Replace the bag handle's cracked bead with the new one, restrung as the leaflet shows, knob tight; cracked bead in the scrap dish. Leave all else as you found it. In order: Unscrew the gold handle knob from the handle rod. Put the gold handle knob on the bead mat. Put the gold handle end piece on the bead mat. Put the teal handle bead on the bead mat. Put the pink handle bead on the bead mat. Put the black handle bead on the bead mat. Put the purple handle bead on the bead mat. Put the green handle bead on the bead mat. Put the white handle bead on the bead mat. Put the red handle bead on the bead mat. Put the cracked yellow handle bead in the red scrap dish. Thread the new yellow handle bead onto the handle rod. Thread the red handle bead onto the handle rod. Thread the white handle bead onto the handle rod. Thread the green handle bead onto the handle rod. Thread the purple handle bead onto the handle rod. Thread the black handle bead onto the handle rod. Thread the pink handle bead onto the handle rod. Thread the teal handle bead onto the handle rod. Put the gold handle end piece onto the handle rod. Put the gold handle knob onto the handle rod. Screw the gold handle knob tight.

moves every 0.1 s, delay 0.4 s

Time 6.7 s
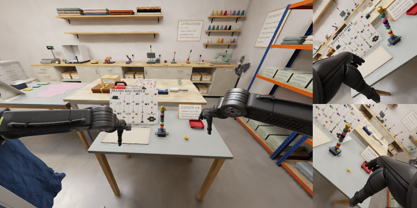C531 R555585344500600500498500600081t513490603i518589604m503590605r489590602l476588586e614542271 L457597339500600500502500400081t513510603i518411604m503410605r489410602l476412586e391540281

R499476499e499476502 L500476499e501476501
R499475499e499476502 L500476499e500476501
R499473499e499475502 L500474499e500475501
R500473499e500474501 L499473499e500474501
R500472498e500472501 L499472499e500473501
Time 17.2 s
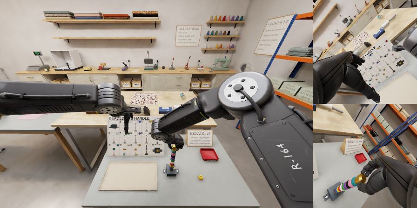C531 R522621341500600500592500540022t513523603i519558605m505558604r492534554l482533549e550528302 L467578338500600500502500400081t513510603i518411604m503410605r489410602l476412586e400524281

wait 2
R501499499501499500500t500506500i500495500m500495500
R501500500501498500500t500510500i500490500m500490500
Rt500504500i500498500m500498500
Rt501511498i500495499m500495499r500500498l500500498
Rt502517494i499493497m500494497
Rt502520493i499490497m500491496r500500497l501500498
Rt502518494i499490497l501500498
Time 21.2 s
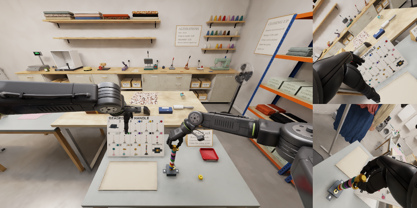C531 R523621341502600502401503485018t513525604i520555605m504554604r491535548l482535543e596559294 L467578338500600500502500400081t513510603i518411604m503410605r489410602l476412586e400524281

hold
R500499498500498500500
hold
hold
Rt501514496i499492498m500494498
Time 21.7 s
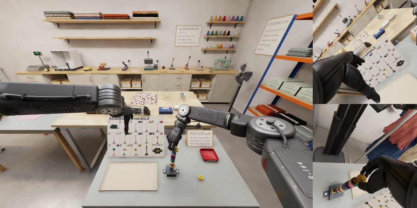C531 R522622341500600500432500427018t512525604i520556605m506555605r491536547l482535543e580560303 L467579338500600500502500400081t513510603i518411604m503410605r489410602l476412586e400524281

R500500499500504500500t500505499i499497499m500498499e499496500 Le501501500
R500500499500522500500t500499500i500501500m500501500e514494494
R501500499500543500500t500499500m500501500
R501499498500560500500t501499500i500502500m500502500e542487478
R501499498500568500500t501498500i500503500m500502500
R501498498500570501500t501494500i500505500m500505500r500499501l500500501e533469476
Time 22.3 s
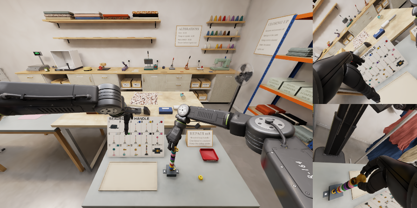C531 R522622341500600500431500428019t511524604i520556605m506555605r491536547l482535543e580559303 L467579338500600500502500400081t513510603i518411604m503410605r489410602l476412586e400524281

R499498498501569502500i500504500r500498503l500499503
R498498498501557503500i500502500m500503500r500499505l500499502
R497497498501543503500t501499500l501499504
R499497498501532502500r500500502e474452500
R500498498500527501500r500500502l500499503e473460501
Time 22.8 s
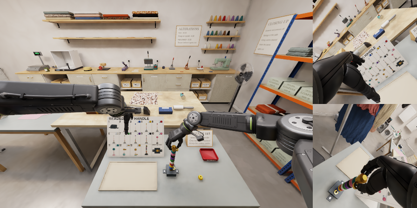C531 R522622341503600500400503502029t512519604i520561605m506560605r491535548l482535544e593552296 L467579338500600500502500400081t513510603i518411604m503410605r489410602l476412586e400524281

R501499497500525501500l500499502e485478500
R499500495499531500500r500500502e510513499
R499500497499544500500r500500502e528547499
R501498501501559500500l500500501
R503496505503568501500
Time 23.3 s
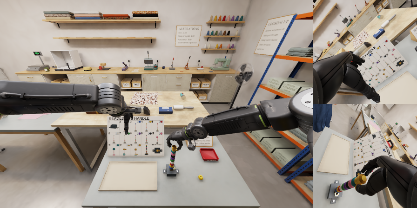C531 R522622341501600500417500556032t512517604i520562605m506562605r491534553l482533549e589532293 L467578338500600500502500400081t513510603i518411604m503410605r489410602l476412586e400524281

R501495504504572501500
R499497501503572500500e458507526
R498498499502572499500e438486528
R499499499501571499500e425468524
R499499499501571498500e416461517
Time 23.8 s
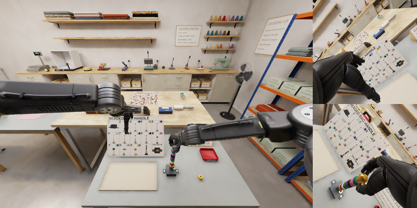C531 R522622341500600498481502598032t513517604i520562605m506562605r491534555l482532550e591545295 L467578338500600500502500400081t513510603i518411604m503410605r490410602l476412586e399524281

R501498499501571498500e414463509
R500497499501562498500e426472503
R500496499501541498500
R500497499500521499500
hold
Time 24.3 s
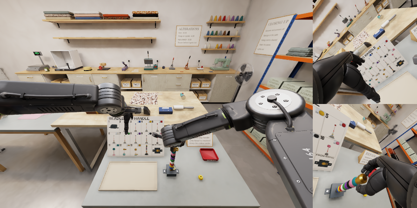C531 R522622341499600499564502576032t513517604i520562605m506562605r491534555l482532550e572539303 L467579338500600500502500400081t513510603i518411604m503410605r490410602l476412586e400524281

hold
hold
R500500499500499500500t500502500i500498500m500498500
R500500499500498500500t500508500i500492500m500493500
Rt500503500i500498500m500497500
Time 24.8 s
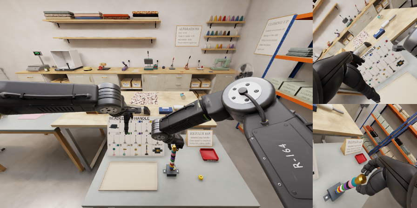C531 R522621341500600500592500540032t513517604i520562605m506562605r491534555l482532550e554532304 L467578338500600500502500400081t513510603i518411604m503410605r489410602l476412586e400524281

Rt500506499i499497499m499498499l501500499
Rt501511498i499495499m499495499r500500497l501500498
R501499499500496500500t501515496i499492498m499493498
R501499499500479500500l501500498e506492496
R501499499500459500500t501513496i499492498m500493498r500500498l501500498e523491494
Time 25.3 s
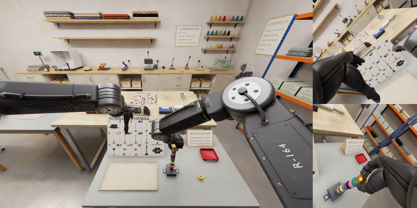C531 R522621341500600500591500541023t513522604i520558605m506558605r491534555l482532550e554532304 L467578338500600500502500400081t513510603i518411604m503410605r489410602l476412586e400524281

R501499498500442500500r500500498e539493492
R501499497500434500500r500500498l500500498e559505492
R500499497500430501500r500500498l500500498e574523490
R500499497500429501500e585539485
R501499498501429501500t500513496m500495498r500501498l500501498e585548478
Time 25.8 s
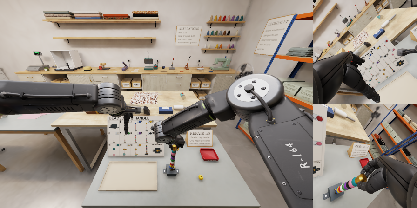C531 R522621341500600500577500564018t513525604i520556605m505556605r492534552l483532547e556530303 L467578338500600500502500400081t513510603i518411604m503410605r489410602l476412586e401524281

R502498499501430501500e572541474
R503498499501432501500e553528475
R502499499501434501500
R501498500501440502500t499513496r500501499l500501499
R500498502502447502500e509507495 L499500499
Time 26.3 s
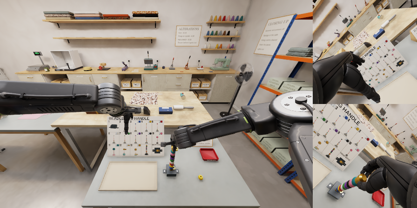C531 R521621340501600498482502598018t514525604i520556605m505555605r492535549l482533544e589541296 L467578338500600500502500400081t513510603i518411604m503410605r489410602l476412586e400524281

R500498504502452503500e511530498
R500498503501449502500e510548501
R501498500500442502500
R500498498500434502500
R499497498499430502500
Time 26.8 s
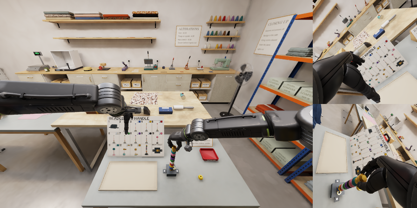C531 R522621341502600500416502554018t513525604i520556605m505555604r492536548l482534543e598545292 L467578338500600500502500400081t513510603i518411604m503410605r489410602l476412586e400524281

R498497498499428502500e456521528
R498498498499429502500e445501531 Le500502502
R498497498499442502500e450490527
R499497498500464501500
R499497498500483500500
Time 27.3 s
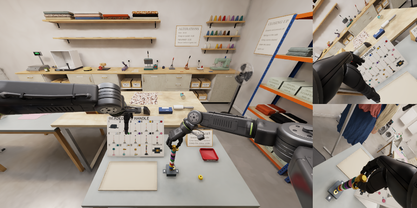C531 R522621341502600501405502469018t513525604i520556605m505555605r492536548l482534543e591561297 L467578338500600500502500400081t513510603i518411604m503410605r489410602l476412586e400524281

hold
hold
R501497499
hold
R500498499t499509498i499495499m500496499
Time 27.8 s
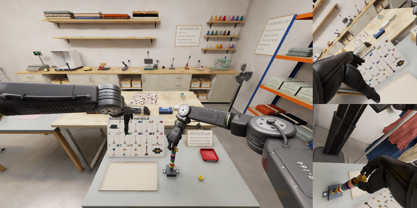C531 R522622341499600500432499427019t513525604i520556605m505556605r492536548l482534543e580560303 L467579338500600500502500400081t513510603i518411604m503410605r489410602l476412586e400524281

R500500498t500503500i500499500m500499500
R500501498500505499500t500499500i500501500m500501500e499496500 Le501501500
R500501498500524499500t500499500i500501500m500501500
R500500499500545500500t500498500i500502500m500502500e531489485
R501500499500561500500t500498500i500503500m500503500
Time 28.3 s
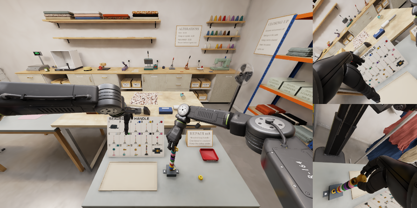C531 R522621341500600500432500426019t513524604i520556605m505556605r492536548l482534543e580559303 L467579338500600500502500400081t513510603i518411604m503410605r489410602l476412586e400524281

R502499498500568501500t500496500i500504500m500504500e541479475
R501499498501570501500i500502500m500502500
R500498498501568502500t500497500i500501500m500501500r500499504l500498502
R498498498501555503500t500498500m500501500r500499503l500499504
R497497498501542503500i500501500
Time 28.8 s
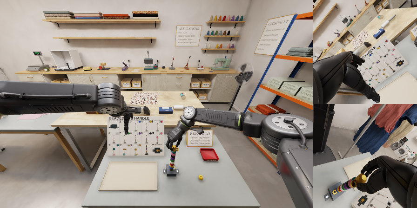C531 R522622341502600500406502466025t512521605i520559605m505559605r492536548l482534543e587555300 L467578338500600500502500400081t513510603i518411604m503410605r489410602l476412586e400524281

R499498498500531502500r500498503l500500502e473450500
R500498498500527501500l500500501e474461501
R501499497499525500500r500499503l500500501e487480500
R499500495499532500500l500500501e512517499
R499500497500546500500r500501502l501500503e529549499
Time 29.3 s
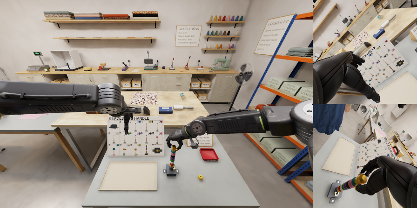C531 R522622341501600500410501544031t512518605i520561605m505561605r492534551l482533546e593540293 L467578338500600500502500400081t513510603i518411604m503410605r489410602l476412586e400524281

R501498501502560500500
R502495505504569501500m501500500
R501495504504572501500e475522521
R499497502503572500500e457503526
R498498500502572499500e439483527
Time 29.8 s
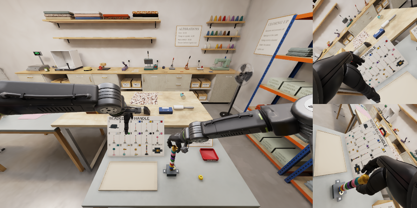C531 R522622339502600497439504579032t512518605i520562605m505562605r492533555l482533549e592536293 L467578338500600500502500400081t513510603i518411604m503410605r489410602l476412586e400524281

R499499499501571499500e424469523
R500499498501571498500e416462516
R501498498500571498500e414463508
R500497499500560498500e428474503
R499496499501539499500
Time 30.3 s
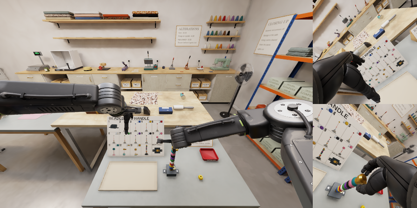C531 R522622341499600499532501595032t512518605i520562605m506562605r492534555l482533550e584544300 L467578338500600500502500400081t513510603i518411604m503410605r489410602l476412586e400524281

hold
R501498499500507499500
hold
hold
hold
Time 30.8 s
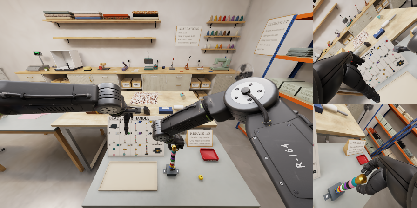C531 R522621341499600500590500543032t512518605i520562605m506562605r492534555l482533550e556532304 L467578338500600500502500400081t513510603i518411604m503410605r489410602l476412586e401524281

R500500499500499500500t500503500i500497500m500497500
R500500499500498500500t500506500i500495500m500492500
Ri500495500m500495500
Rt500505500i500495500m500495500
Rt500500499i500495500m500499500
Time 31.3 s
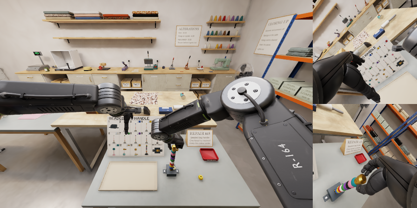C531 R522621341500600500592500540031t512518605i520561605m506561605r492534555l482533550e553531304 L467578338500600500502500400081t513510603i518411604m503410605r489410602l476412586e400524281

R501499498500496500500t500503499i500498499m499498499
R501499499500479500500t501510497i499497498m499496498r500500498l500500499e508492496
R501499499500459500500t502516495i499495498m499494497l500500498e524492495
R501499498500442501500t501515496m500493498r500500497
R501499497500434501500i499493499l500500498e559505492
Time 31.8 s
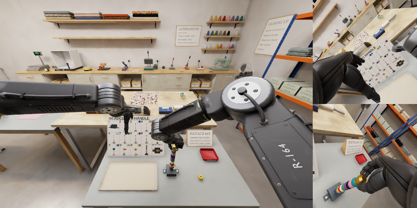C531 R522621341500600500591500541021t512521605i520555606m506556606r492534555l482533550e553531304 L467578338500600500502500400081t513510603i518411604m503410605r489410602l476412586e400524281

R500499497500430501500r500500498l501500498e576522489
R500499497500429501500t499513496i499493498r500500498e586541485
R501499499501429501500r500500498l500500498e586549478
R502498499501430501500e573542474
R503498499501432501500r500500498l500500498e551527476
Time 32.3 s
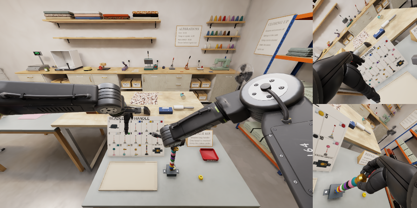C531 R522622341500600499549500587018t514524604i520556605m505555605r492534552l482533547e564529302 L467579338500600500502500400081t513510603i518411604m503410605r489410602l476412586e400524281

R502499499501434501500
R501498500501440502500e512495490
R500498502502447502500t499513496r499501499l500501499e509507495
R500498503502452503500e511531498
R500498503501449502500
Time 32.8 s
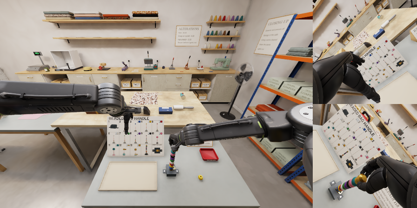C531 R522621340502600498455503589018t513524604i520555605m505554605r492533549l482533545e593543294 L467578338500600500502500400081t513510603i518411604m503410605r489410602l476412586e400524281

R501498500500442502500
R500497498500434502500t499513496r500501499l500501499
R499497498499430502500
R498497498499428502500e456522528
R498498498499428502500e445503531 Le500502502
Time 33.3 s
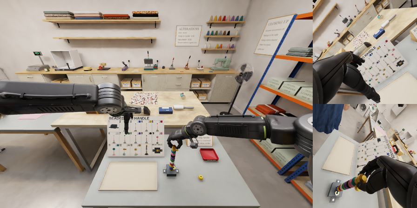C531 R522621341502600500406502535018t513524604i520555605m505554605r491534548l482534544e598549292 L467578338500600500502500400081t513510603i518411604m503410605r489410602l476412586e400524281

R498497498499442501500e450491526
R498497498500464501500
hold
hold
hold
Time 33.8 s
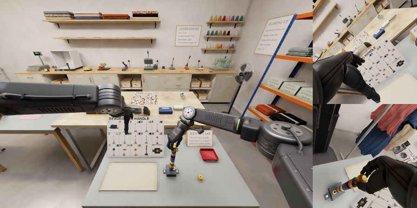C531 R522622341500600500418500443018t513524604i520555605m505555605r491535547l482535543e587562299 L467579338500600500502500400081t513510603i518411604m503410605r489410602l476412586e400524281

R501497499
R501498499500500499500
R500498499
hold
Rt499509498i499496499m500495498r500501500
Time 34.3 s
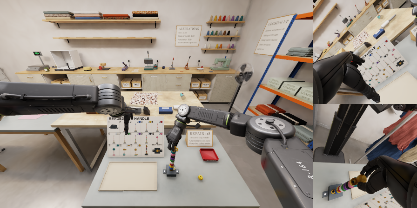C531 R522622341499600500432499427018t513524604i520555605m505555605r491535547l482535543e580560303 L467579338500600500502500400081t513510603i518411604m503410605r489410602l476412586e400524281

R500499498t500503500i500499500m500499500r500501500e496497502 Le501501500
R500501498500505500500t500499500i500501500m500501500r500499500e500496500
R500501498500524500500t500499500i500501500m500502500r500499500e515493493 Le501500500
R501500499500545500500t500499500i500502500m500502500
R501500499500560500500t500498500i500503500m500503500e542485477
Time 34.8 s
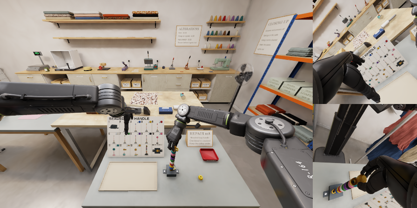C531 R522621341500600500432500427020t512523604i520555605m505555605r492536547l482535543e579559303 L467579338500600500502500400081t513510603i518411604m503410605r489410602l476412586e400524281

R501499498500568500500t500496500i500504500m500505500r500500501l500500501
R501499498500570501500r500499503l500499503
R500498498501568502500i500502500l501497503
R498498498501555503500t500498500r500499505l500499503e499450489
R497497497501542503500l500500503
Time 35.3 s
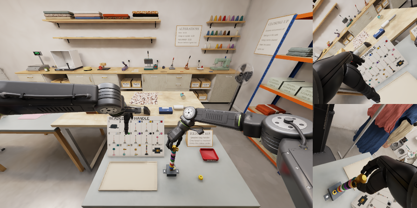C531 R522622341501600500406501466025t512521605i520559605m505558606r492535547l482535543e587556300 L467579338500600500502500400081t513510603i518411604m503410605r489410602l476412586e400524281

R499498498501532502500r500500503l500500503e473451500
R501498498500527500500r500500503l500500501e476464501
R501499497499525500500r500500502l500500501e489484500
R499500495499531500500l500500501e513518499
R499500497500546500500e530551499
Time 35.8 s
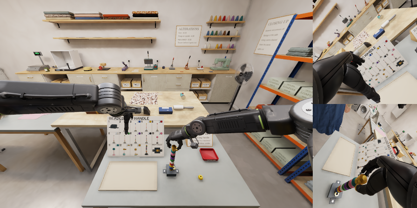C531 R522622341500600500410500544032t512517605i520561605m505562606r492533553l482533548e592539293 L467578338500600500502500400081t513510603i518411604m503410605r489410602l476412586e400524281

R500498502502560501500
R502495505504569501500l501500501
R501495504504572501500e474520521
R499497501503572500500e456501526
R498499500501572499500e437482527
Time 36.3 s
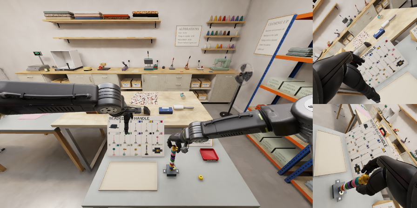C531 R522622340502600497446503584032t512517605i520561605m505562606r492533555l482533549e594541293 L467578338500600500502500400081t513510603i518411604m503410605r489410602l476412586e400524281

R499499499501571499500e424468523
R500498499500571498500e416462516
R501497499501571498500e416464508
R501497499501560498500e433477504
R500497498501539498500
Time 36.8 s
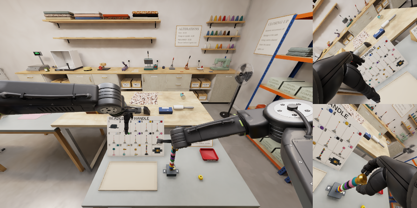C531 R522622341498600499532502595032t512517605i520561605m505562606r492533555l482533550e583544300 L467578338500600500502500400081t513510603i518411604m503410605r489410602l476412586e400523281

hold
hold
hold
R501499499
Rt500503500i500498500m500496500
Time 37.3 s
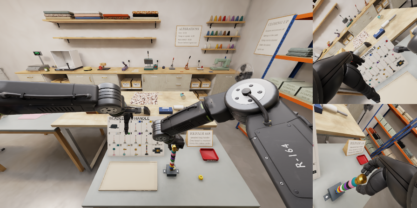C531 R522622341500600500590500543032t512517605i520561605m505562606r492533555l482533550e557533304 L467579338500600500502500400081t513510603i518411604m503410605r489410602l476412586e401524281

Rt500505500i500492500m500494500
R500499500500499501500t500505500i500495500m500494500
Rt500505500i500495500m500494500
Rt500505500m500495500
R501499499500499500500t501503499m500498499
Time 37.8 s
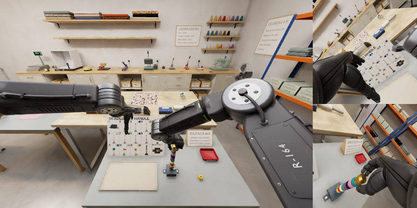C531 R522622341500600500592500540029t512518605i520560605m505560606r492533555l482533550e554533304 L467579338500600500502500400081t513510603i518411604m503410605r489410602l476412586e400524281

R501500499500496500500t501508498i499496499m500497498r500501499l500500499
R501500499500479500500t501513496i499494498m500495497r500500497l500500498
R501499499500459500500e518487493
R501499498500442500500t501513497i499493498m500493498l501500498
R501499497500434500500t501514496i499492498r500500498l501500498e553500490
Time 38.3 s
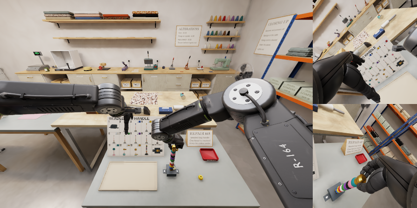C531 R522621341500600500591500541021t512522605i520555606m505554606r492533555l482533550e555532304 L467579338500600500502500400081t513510603i518411604m503410605r489410602l476412586e400524281

R500499496500430500500i499491498r500500498e575522489
R500499497500429501500m500493497r500500498l500500498e587540485
R501498499501429501500t500515496r500500498l500500498e586546478
R502498499501429501500e573543474
R503498499501431501500r500501498l500500498e552530476
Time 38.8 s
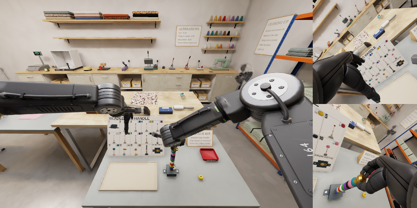C531 R522621341500600499549501587018t513523604i520555605m505553605r492533552l483533547e564529302 L467579338500600500502500400081t513510603i518411604m503410605r489410602l476412586e400524281

R502499499501433501500e531512482
R501498500502439502500e516503489
R500498502502446503500e511515495
R500498503502450503500m500494498r499501499l500501499e511535498
R500498502501446502500
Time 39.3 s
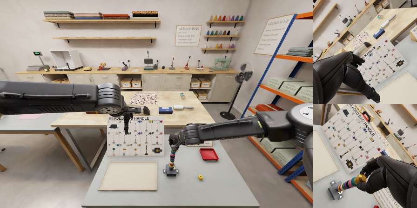C531 R522621340502600498454503589018t513523605i520554605m505553605r492534549l482533544e593543294 L467578338500600500502500400081t513510603i518411604m503410605r489410602l476412586e400524281

R501498500500439502500
R500498498499433502500
R498497498499430503500t499515495r500501499l500501500
R497498498499429502500e453517530
R497498497499430502500e444496532
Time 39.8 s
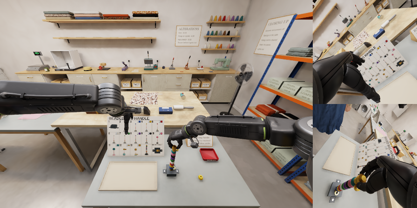C531 R522621341502600500405502532018t513523605i520554606m506553605r491535548l482534543e599551291 L467579338500600500502500400081t513510603i518411604m503410605r489410602l476412586e400524281

R498497498499446501500e452488525
R499497498499468500500
R500497499500486500500
hold
hold
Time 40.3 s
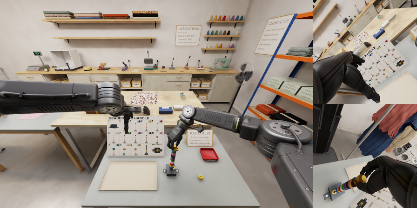C531 R522621341500600500419500441018t512523604i520554606m506553605r491536547l482535543e587561300 L467578338500600500502500400081t513510603i518411604m503410605r489410602l476412586e400523280

hold
hold
R500499498t500509498i499495499m499496499e496496502 Le502501501
R500500498500503499500t500502500i500499500m500499500e498496501
R500501498500522499500t500499500i500501500m500501500e513493494 Le500504502
